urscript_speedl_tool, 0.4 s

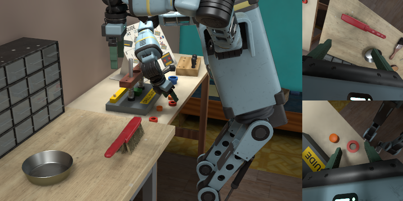R 96 740 1740, 45 81 37, 63 0 -78, 62. L -107 383 1212, 0 100 0, -10 0 -100, 110. Base. Camera 786, 0 40 92, 100 0 0

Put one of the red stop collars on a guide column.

speedl(in_tool([-0.005, 0.000, 0.032, 0.00, 0.01, 0.01]), a=5) # right
rq_move(111) # right
speedl(in_tool([0.000, 0.000, 0.000, 0.00, 0.00, 0.00]), a=5) # left
rq_move(0) # left
set_base([0.000, 0.000, 0.000])
